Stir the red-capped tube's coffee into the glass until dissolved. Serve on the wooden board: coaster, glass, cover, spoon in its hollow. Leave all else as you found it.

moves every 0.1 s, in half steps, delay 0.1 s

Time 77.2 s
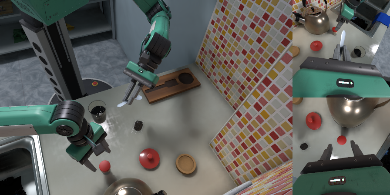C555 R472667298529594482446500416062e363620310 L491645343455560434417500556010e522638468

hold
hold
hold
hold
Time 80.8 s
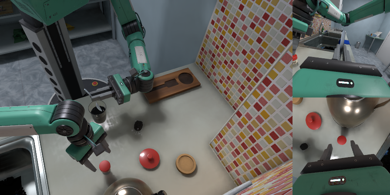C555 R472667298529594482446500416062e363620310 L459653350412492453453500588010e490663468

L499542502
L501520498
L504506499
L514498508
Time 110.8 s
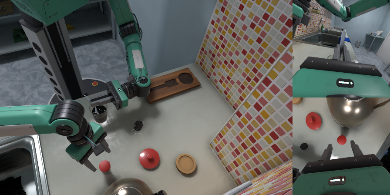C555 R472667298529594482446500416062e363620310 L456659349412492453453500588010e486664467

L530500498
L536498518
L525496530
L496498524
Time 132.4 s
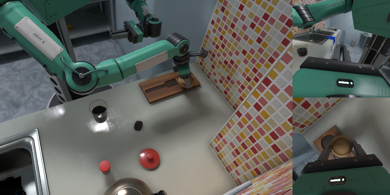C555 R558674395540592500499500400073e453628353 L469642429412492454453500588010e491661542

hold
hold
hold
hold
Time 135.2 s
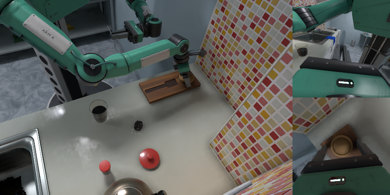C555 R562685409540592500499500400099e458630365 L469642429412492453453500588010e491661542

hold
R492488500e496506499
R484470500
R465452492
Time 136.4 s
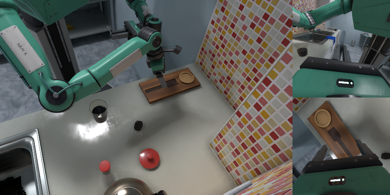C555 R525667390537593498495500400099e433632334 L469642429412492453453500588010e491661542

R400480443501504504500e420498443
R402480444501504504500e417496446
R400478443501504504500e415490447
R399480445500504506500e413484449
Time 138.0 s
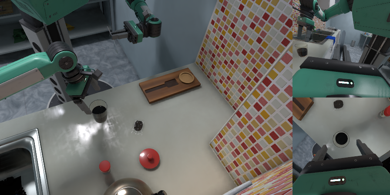C555 R460659351529596495485500401099e365614307 L469642428412492453453500588010e491661542

hold
hold
hold
hold
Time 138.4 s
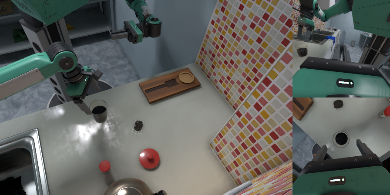C555 R460659352529596495485500401099e365614307 L469642428412492454453500588010e491661542

hold
hold
hold
hold
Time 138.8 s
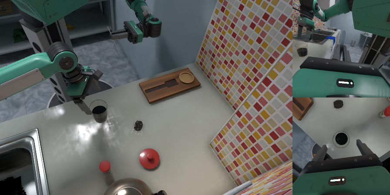C555 R460659352529596495485500401099e365614307 L469642428412492453453500588010e491661542

hold
R505518504
R512538501
R515552500
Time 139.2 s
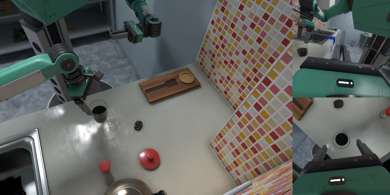C555 R461663352529596495485500401099e366616307 L469642428412492453453500588010e491661542

R516554500
R513544499
R508528500
R503514503
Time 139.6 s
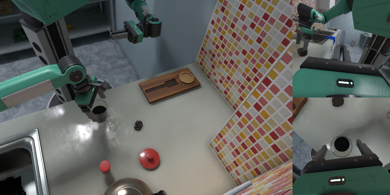C555 R464673351528596495485500401099e367620309 L469642428412492453453500588010e491661542

hold
hold
R498496499500500500495
hold
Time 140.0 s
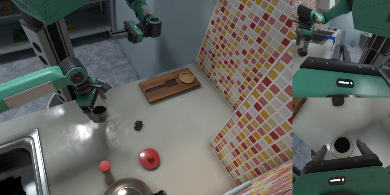C555 R464674351529596495485500401096e367620309 L469642428412492453453500588010e491661542

R499498502500500500495
hold
R499498502500500500495
hold
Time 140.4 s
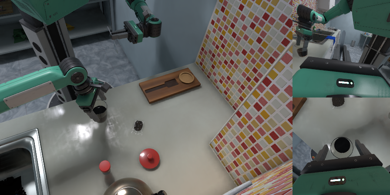C555 R464674351528596496485500401086e367620309 L469642428412492453453500588010e491661542

R498498499500500500495
hold
R498498501500500500495
hold
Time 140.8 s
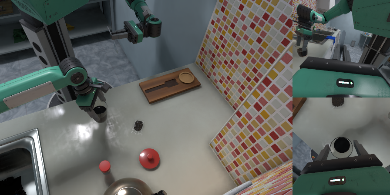C555 R464674351528596496485500401076e367620309 L469642428412492453453500588010e491661542

R499498502500500500495
hold
R499498502500500500495
hold
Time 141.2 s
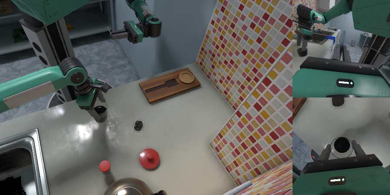C555 R464674351528596496485500401068e367620309 L469642428412492453453500588010e491661542

R499500502500500500495
hold
hold
hold
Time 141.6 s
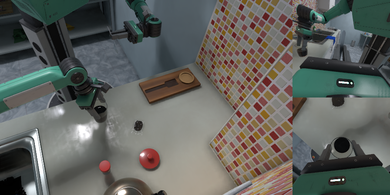C555 R464674351528596496485500401068e367620309 L469642428412492453453500588010e491661542

R499482502
R505466505
R525458513
R546462523
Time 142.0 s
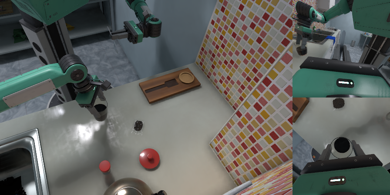C555 R466668352528596496485500401068e371620309 L469642428412492453453500588010e491661542

R564472530
R575484535499498498500
R577488536
R575488535500498500500
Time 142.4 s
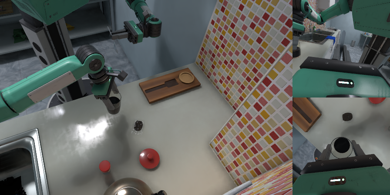C555 R482665359529596496486500401068e389625311 L469642428412492454453500588010e491661542

R575488537500498500500e590522527
R575490537
R577490538501498498500
R577490538501496498500
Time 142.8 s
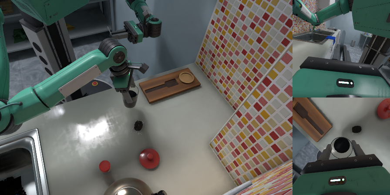C555 R499663367528596496487500401068e408628317 L469642428412492453453500588010e491661542

R574490539
R572488541
R571488543e575500544
R571488543500498500500e573498545
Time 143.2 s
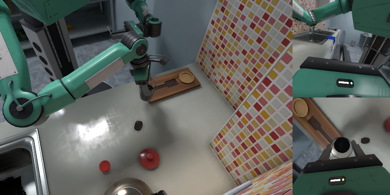C555 R516661375529596497489500401068e425628325 L469642429412492454453500588010e491661542

R571488543e571492545
R571488545501498498500e570490548
R569490544499498498500e565488549
R568490546e564486553
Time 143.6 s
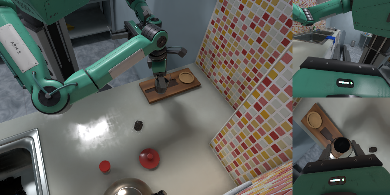C555 R532660385529596497490500400068e440626336 L469642429412492454453500588010e491661542

R568488546500498500500
R566488545
R561490542501498498500
R552490535
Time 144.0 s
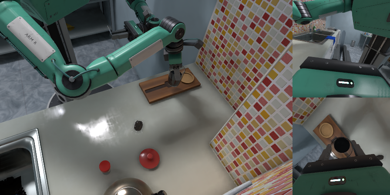C555 R547658394528596497492500400068e453621347 L469642429412492454453500588010e491661542

R539490525501498498500
R524492517e521494529
R510496509
hold
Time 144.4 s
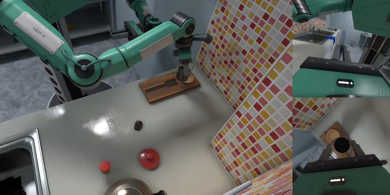C555 R553658399529596498493500400068e458619354 L469642429412492454453500588010e491661542

hold
hold
hold
R496496499
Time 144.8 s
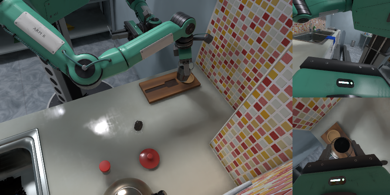C555 R553658399529596498492500400068e458619353 L469642429412492454453500588010e491661542

hold
hold
hold
hold
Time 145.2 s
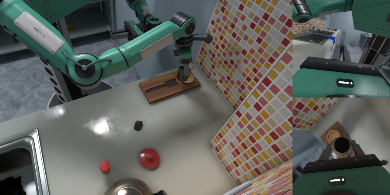C555 R553658399529596498492500400068e458619353 L469642429412492453453500588010e491661542

hold
R495496496
hold
hold
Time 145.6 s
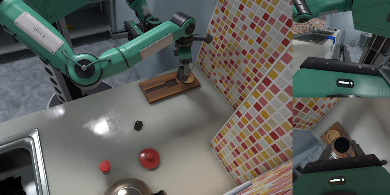C555 R553657398529596498492500400068e458619353 L469642429412492453453500588010e491661542

hold
R510504515
R523514529
R529518537
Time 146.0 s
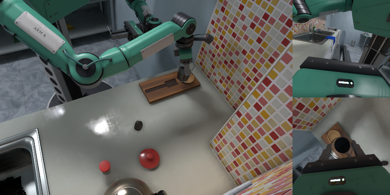C555 R556659401529596498492500400068e460619357 L469642429412492453453500588010e491661542

R531518538
R526516532
R517516521
R507514510
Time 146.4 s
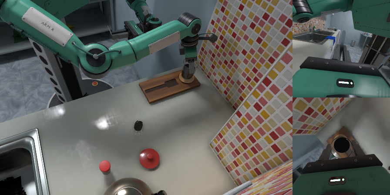C555 R562664408529596498492500400068e464618365 L469642429412492454453500588010e491661542

R499514504
R498514501e499512512
R498514499
hold
